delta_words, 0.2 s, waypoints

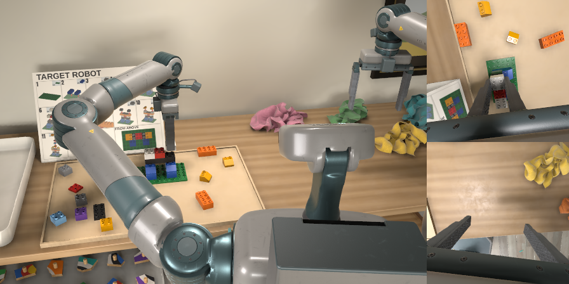R 482 600 1205, 0 100 0, 100 0 -4, 128. L -130 744 1217, -1 100 -1, 18 -1 -98, 30. Base. Camera 859, 0 52 86, 100 -1 0

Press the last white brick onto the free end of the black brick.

R left 1 up 1 near 1 tipaway 0 L down 11 away 1 tipaway 0 close 30 B500500500
